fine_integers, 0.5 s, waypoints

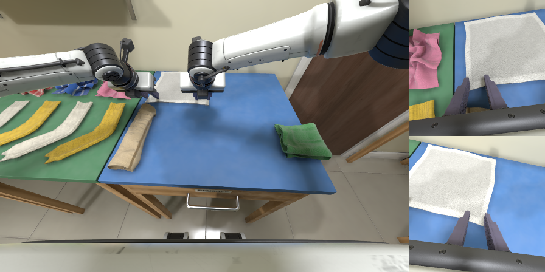R 614 8 842, 61 1 -79, 2 -100 0, 34. L 632 218 836, 63 -3 -77, -4 -100 0, 35. Base. Head 0 52. Camera 145 0 1180, 62 0 -78, 0 -100 0
61449,766,84249,-29646,-257,-10183,3409,63229,21814,83589,29433,-583,10492,3463,0,0,0,12,9011

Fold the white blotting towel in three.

62458,1334,82739,-29466,-259,-10699,3409,63536,21912,82896,29375,-616,10687,3463,-2,5,3,35,9011
